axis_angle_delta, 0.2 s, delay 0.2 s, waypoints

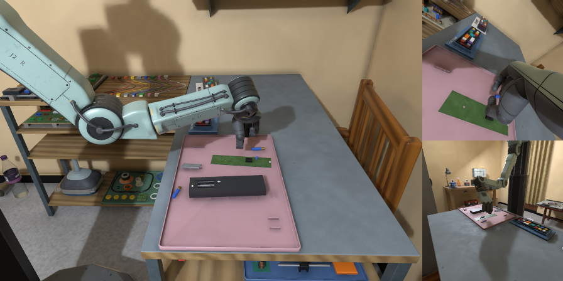R 692 112 849, 1 2 -100, 47 88 2, 6, tips 22 38 128, 24 75 131, 8 52 90, -14 48 80. Camera 433 -659 1359, 17 84 -52, 98 -22 -3

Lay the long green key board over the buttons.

position: 0.3 -3.9 -2.1; rotation: -0.06 0.06 1.00 3.3; gripper: 0.6; thumb: 0.0 0.1 0.0; index: 0.0 0.0 0.0; middle: 0.0 0.0 -0.1; ring: 0.0 0.0 -0.2
